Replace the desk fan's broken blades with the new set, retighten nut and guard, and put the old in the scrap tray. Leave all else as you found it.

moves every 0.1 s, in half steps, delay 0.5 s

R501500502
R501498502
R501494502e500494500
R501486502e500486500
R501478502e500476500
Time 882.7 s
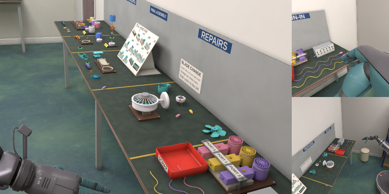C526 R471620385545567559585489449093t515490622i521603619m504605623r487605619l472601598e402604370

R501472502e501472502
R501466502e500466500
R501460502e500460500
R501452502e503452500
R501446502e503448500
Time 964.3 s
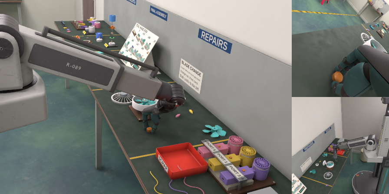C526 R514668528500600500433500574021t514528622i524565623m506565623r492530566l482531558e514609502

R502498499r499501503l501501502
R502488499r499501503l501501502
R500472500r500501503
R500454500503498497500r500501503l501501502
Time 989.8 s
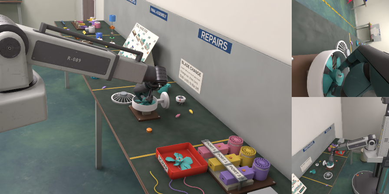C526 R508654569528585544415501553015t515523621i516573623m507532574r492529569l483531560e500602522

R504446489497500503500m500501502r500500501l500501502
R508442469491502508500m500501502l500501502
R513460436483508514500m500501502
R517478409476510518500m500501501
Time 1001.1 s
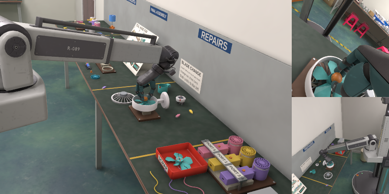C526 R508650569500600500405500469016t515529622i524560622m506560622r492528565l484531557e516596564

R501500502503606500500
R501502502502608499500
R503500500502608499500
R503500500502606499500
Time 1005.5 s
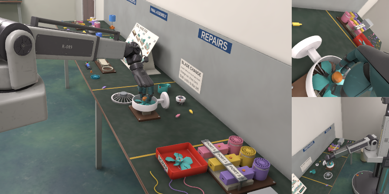C526 R509651569500600500570500429031t515524622i523571623m507570623r492529571l483530562e475595568

R502500499503404500500
R503500497503412500500
R505500496503418500500l501500502
R506500498503418500500
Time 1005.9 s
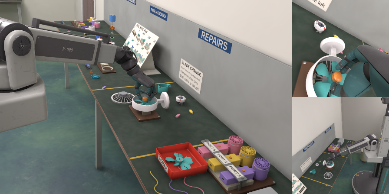C526 R508651569499600499600501500030t515525622i523570623m507570623r492531575l482532568e467594549

R504500499503414500500l500500501
R503500500501406502500
R504500502501400502500
R504500502503396503500
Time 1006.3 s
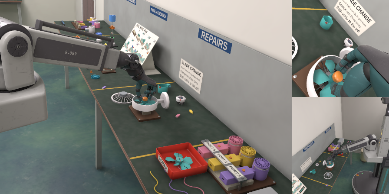C526 R508651568499600499576501565030t515525622i523570623m507570623r492532578l482533569e472593533

R503500500501394504500
R503500500500394503500
R503500500500394503500
R501500502500394503500
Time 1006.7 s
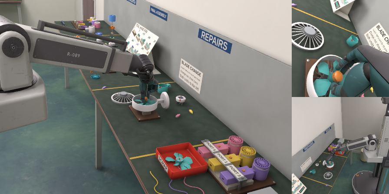C526 R508651568501600499519501598030t515525622i523570623m507570623r492532578l482533570e486594526

R501500502500394503500
R503500500498394504500
R503500500497394503500
R500500500498394501500
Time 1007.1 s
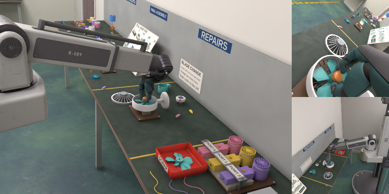C526 R508651568502600500444501583030t515525622i523570623m507570623r492532578l482533570e505595532

R500498500498402501500
R501498502497438503500
hold
hold
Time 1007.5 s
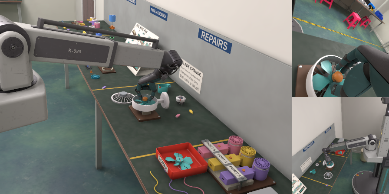C526 R509651569501600501402501518030t515525622i523570623m507570623r492532578l482533570e517596549

R502500499500500500500
hold
Rt500501500i500501500m500499500
Rt500504500i500497500m500496500
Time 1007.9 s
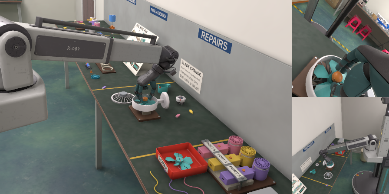C526 R508651569500600500407500462030t515525622i523570623m507570623r492532578l482533570e516596565

hold
Rt500504500m500496500
Rt500504500i500497500m500496500
Ri500497500m500496500
Rt500499500m500496500
Ri500497500m500501500
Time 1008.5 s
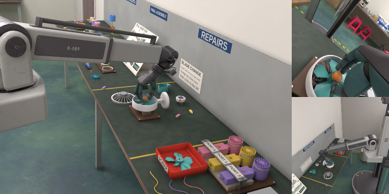C526 R508651569500600500407500462026t515527622i523569623m507568623r492532578l482533570e515596566

Ri500497500m500501500
Ri500496500
Rt500504499i500500499m500497499
Rt501508498i499498499m499495499r500499496l501499497
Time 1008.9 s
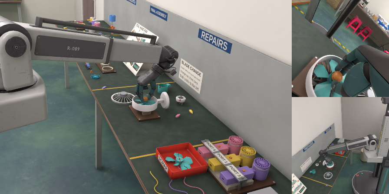C526 R508651569500600500407500462020t515529622i523565623m507564623r492532578l482533570e515596566

R502500499500502500500t500507498m500496499
R502500499500516500500i500497499m500496499r500499496l502499496
R502500499500536500500t501508498i500496499r500499496l502499496
R502500499500566500500t501509497m500495498r500499496
R502498499500594500500i499496499r500499496l501499496
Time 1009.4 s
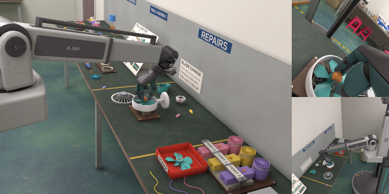C526 R508651569500600500407500462020t515529622i524563623m507564623r492532578l482533570e515596566

R502498499500606500500t502511497i499495499m499494498r500499496l501499496
R502500499503610500500t502512497i499494499m499493498r500499496
R502498499503610500500r500499496l501500497
R500498497502610499500t501512496r500499496
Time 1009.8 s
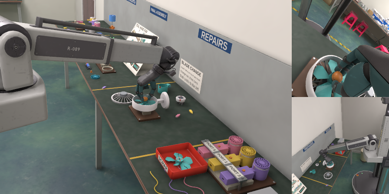C526 R508651569500600500403500475018t515530621i524563622m507563623r492531574l483531566e517596563

R500498497502610499500r500499496l500501498
R500498497502608499500m500493497r500500496
R502498499502608499500
R502498499502608499500
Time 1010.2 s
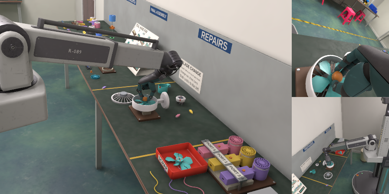C526 R509651569500600500412500547017t515531621i524563623m506562623r492529570l483530561e516596545

R500498497500602497500
R499498498500594497500
R500498500500588497500
R498496501500584497500
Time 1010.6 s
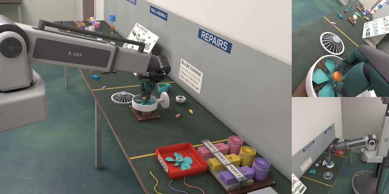C526 R508651569499600499474500596016t515531621i524563623m506563623r492528566l483531558e501595529

R498496501500584497500
R498498501500588500500
R501498502499592498500
R501496502499598498500
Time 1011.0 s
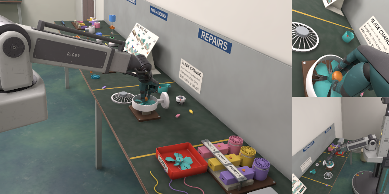C526 R508651569499600500548501588016t515532621i524563623m506563623r492529565l483531557e482594527

R501496502499604498500
R501498502499608498500
R503498500497610500500
R503498500497610500500
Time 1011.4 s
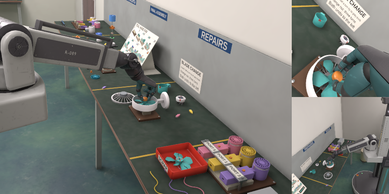C526 R508651568498600500591501541016t515532621i524563623m506563623r492529565l483531557e470594535

R503498500497610500500
R503498500498608501500
R503498500498608501500
R503498500498610501500
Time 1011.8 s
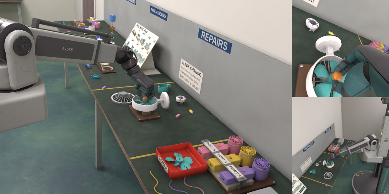C526 R508651568500600501594501466016t515531621i524563623m506563623r492529565l483531557e468595554

R502498499500608503500
R502498499498576504500
R503498500498532504500
hold
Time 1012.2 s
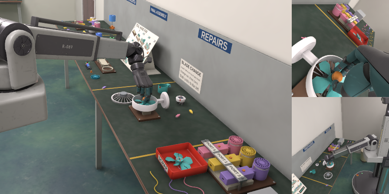C526 R508651569501600501540501408016t515531621i524563623m506562623r492529565l483531557e480596572

R502498499
R502498499500500500500
hold
Rt501508498i499496499m500495498l501500500
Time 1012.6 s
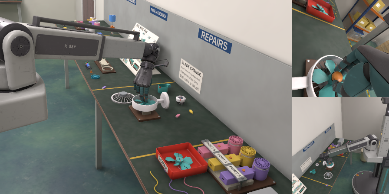C526 R508651569500600500470500405016t515531621i524563623m506562623r492529565l483531557e498596577

R502496499t500502500i500499500m500499500r500500499l501500500
R503494497500498500500t500499500i500501500m500501500r500500501l500500501
R503496497500492500500r500500501l500500501
R502498499500480500500t500500499i500501500m500501500r499500500
R502498499500460500500t500500499i500501500m500501500r500500499
R503498500500438500500t500497500i500504500m500504500
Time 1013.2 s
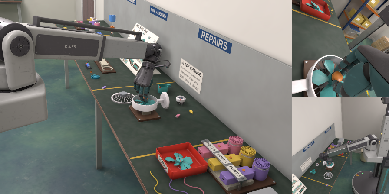C526 R508651569500600500467500406017t515531622i524563623m506562623r492529565l483531557e499596577

R500500500500416500500t500496500i500504500m500504500
R500500500500400500500t500497500
R500498500500394500500t500499500i500502499m500503499r499501504l500500502
R500498500502396499500i500502500m500502500r499501506l500501509
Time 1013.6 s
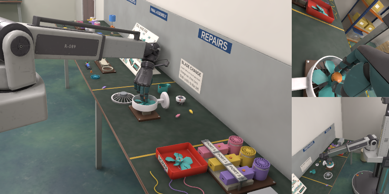C526 R509650569500600500477500403020t515529622i524564623m506564623r492529566l483531558e497596577

R499500498502394499500l500500506
R500500497502394499500i500501500
R502500499502394499500r500501503l500500505
R502500499502396499500r500501503
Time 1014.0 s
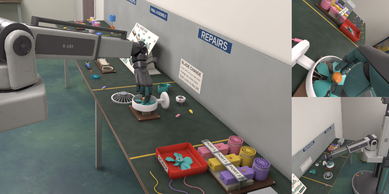C526 R509650569499600500541500409028t515525622i524568623m506568623r493529566l483531558e483595574

R500498500502396499500r500501503
R500500497503398500500r499501503l500501502
R502500496503404500500l500501502
R503500497503414500500
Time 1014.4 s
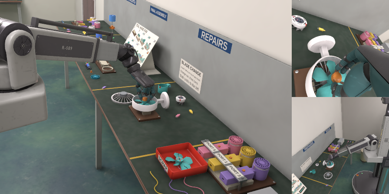C526 R509650569499600500594501465029t515526622i524569623m506570623r492530572l482531564e469594558

R504500499503418500500r500500501l500501502
R506500498501418502500
R504498499501414502500
R503498500501406502500
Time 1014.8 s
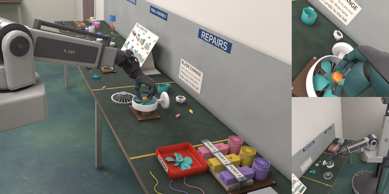C526 R508651568499600499591501540029t515526622i524569623m506570623r491531577l482531568e469593538

R504500502503398503500
R504502502503394503500
R504500502503394503500
R503500500500396503500
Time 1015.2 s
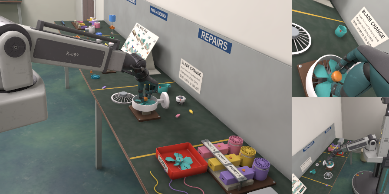C526 R508651568500600498550501587029t515526622i524569623m506570623r491531578l482532570e478593528

R503500500500396503500
R501500502498394504500
R501500502498394504500
R503500500498394504500
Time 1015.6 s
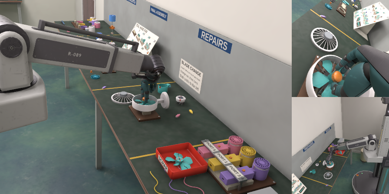C526 R508651568502600500475501597029t515526622i524569623m506570623r491531578l482532570e497594528

R501500502498396501500
R501500502498396501500
R501498502497408503500
R501498502497446503500
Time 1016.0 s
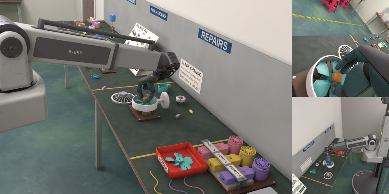C526 R508650568501600500414501551029t515526622i524569623m506570623r491531578l482532570e513595540

hold
hold
Rm500499500
Rt500503500i500497500m500495499
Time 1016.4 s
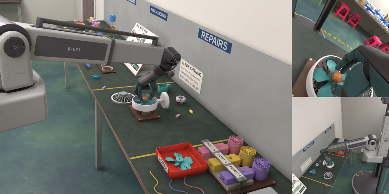C526 R509650569500600501403501476029t515526622i524569623m506570623r491531578l482532570e517596560

Rt500504500i500496500m500494500
Ri500496500m500495500
Rt500504500i500496500m500496500
Ri500496500m500495500
Rt500499501i500496500m500499500
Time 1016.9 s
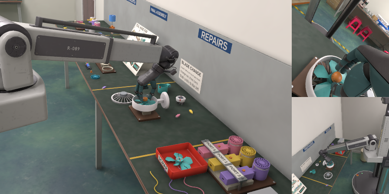C526 R509650569500600500407500462029t515526622i524569623m506570623r491531578l482532570e516596566

Rt500498500i500495499
Rt501505499i499499500m500497499r500500499
Rt501510497i499496499m500494498r500499496l501500497
Ri499497499l502499496
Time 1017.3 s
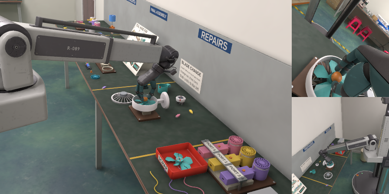C526 R508650569500600500407500462020t515529622i524565623m506564623r491531578l482532570e516596566

R502500499500510500500i499495499r500499496
R502500499502528499500m499494498r500499496l502500496
R502500499502558499500r500499496l501500496
R502500499500588500500t501509498r500499496
R503498497500604500500t502510497i499494499r500499496l501499496
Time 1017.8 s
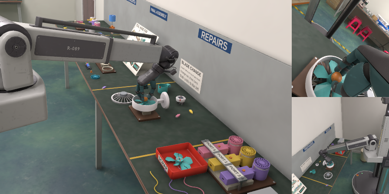C526 R508650569500600500407500462018t515530622i524563623m507563623r491531578l482532570e516596566

R502498499500608500500t502511496m500493497r500499496l501500496
R502500499503608500500t502512496i499493498m500492496r500499496
R502500499503610500500r500499496l500500498
R502498499502610499500m500493497r500500496l500500498
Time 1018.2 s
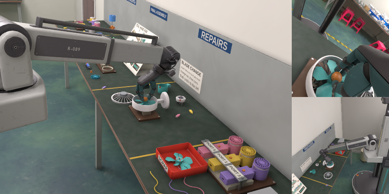C526 R508650569500600500401501484017t514530622i524563623m506562623r491530573l483531564e517596560

R503498497502610499500t501512496r500500496
R502498499502608499500
R502498499500608497500
R502496499502604496500r500500497
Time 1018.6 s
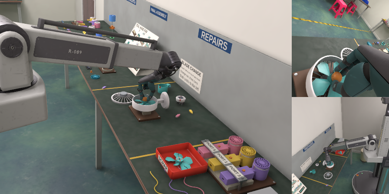C526 R508650569500600499419500559016t515531622i524563623m506562623r492529569l484531559e514595541

R502496499502596496500
R502498499502590499500
R500498500502586499500
R500496500500584497500
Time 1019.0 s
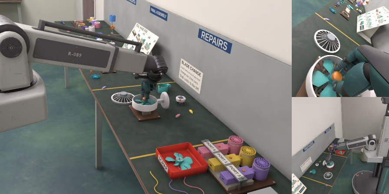C526 R508651569499600499487501599016t515531621i524563623m506563623r492528566l483531557e497594528

R500496500500586497500
R501496502500590500500
R503498500500596500500
R503498500499604498500
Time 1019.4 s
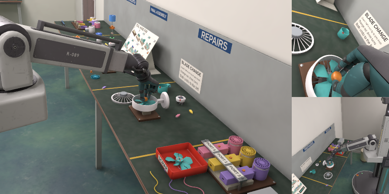C526 R508651568499600499558501582016t515531621i524563623m506563623r492528565l483531556e479593528

R503498500499608498500
R503498500499608498500
R502498499498610501500
R502498499498610501500
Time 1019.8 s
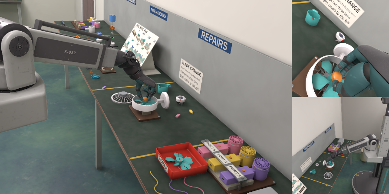C526 R508651568499600500595501530016t514531621i524563623m506563623r492528564l483531556e469593538

R502500499497610503500
R502498499498610504500
R502498499500610503500
R502500499500610503500
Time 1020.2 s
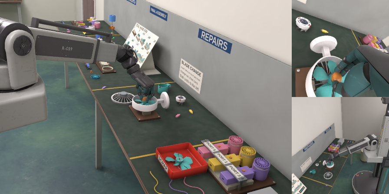C526 R509651569501600501588500453017t514531622i524562622m506562623r492528564l483531556e469594558

R502498499498588504500
R502498499498546504500
R502498499
hold
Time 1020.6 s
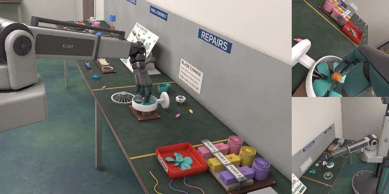C526 R509651569501600501527500404017t514531622i524562622m506562623r492528564l483531556e483595574

Rt503510497i499495499m500494498r500501498
Rt503508498i499496499m500495498
hold
Rt503508498
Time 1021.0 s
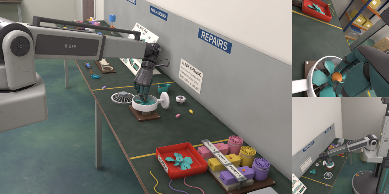C526 R509651569501600500467500406016t513531621i524562622m506563623r492528564l483531556e498596577

R503498497
hold
Rt503510497
Rt503511497i499495499m499494498
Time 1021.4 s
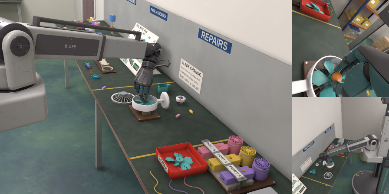C526 R508650569500600500467500406017t514530622i524562623m507563623r492529564l483531556e499596577

Rt503510497i499496499m499495498
R502496499t501504499i500498500m500498499r500500499
R502494499t500499500i500501500m501501500r500500501l501500500
R502496499501494502500r499500500l500500499
R502498499501486502500t500499500i500501500m500501500r500500499l499500500
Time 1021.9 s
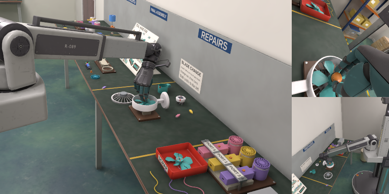C526 R509650568500600500467500406017t514530622i523562622m507563623r492529564l483531556e499596577

R502498499500466500500t500499500i500501500m500501500r500500499l500500501
R503500500500444500500t500497500i500503500m500503500l500500501
R500500500500422500500t500496500i500503500m500504500
R500500500500404500500t500497500i500503500m500505500r500500503l500500502
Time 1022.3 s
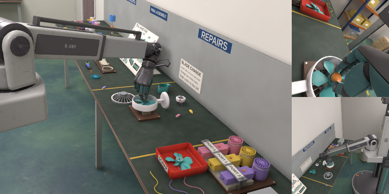C526 R509650568500600500467500406019t514529622i524563623m506564623r492529565l483531556e499595577

R500500500500396500500t501499500i500503500l500501505
R500500500502394499500r499501509l500500506
R500500500502394499500i500502500l500501509
R500498497502396499500l500500505
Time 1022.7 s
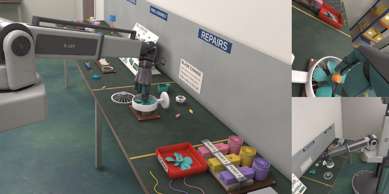C526 R509650569500600500499500400023t514527622i524565623m507566623r492529564l483531556e493595577

R500500497502394499500i500501500r500502505l500501505
R499500498502394499500r500501503
R500500500502396499500r500501503
R502500499503398500500l500501504
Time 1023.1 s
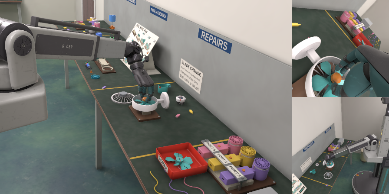C526 R509650569499600500569501428029t514525622i524568623m507570623r492529570l482531561e476594568

R502500499503402500500
R503500497503410500500r500500501l500501502
R505500496503418500500l500500501
R505500496503418500500l500500501
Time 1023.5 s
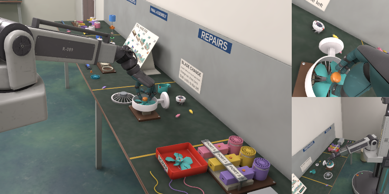C526 R508650569499600499600501498029t514525622i524569623m507570623r492531576l482532567e467593549

R504500499501416502500
R504500502501408502500
R504502502503400503500
R503502500503396503500
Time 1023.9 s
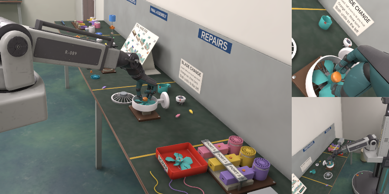C526 R508650568500600499577501564029t514525622i524569623m507570623r492531578l482532570e472593533

R503500500503396503500
R501500502500396503500
R501500502500394503500
R501500502498394504500
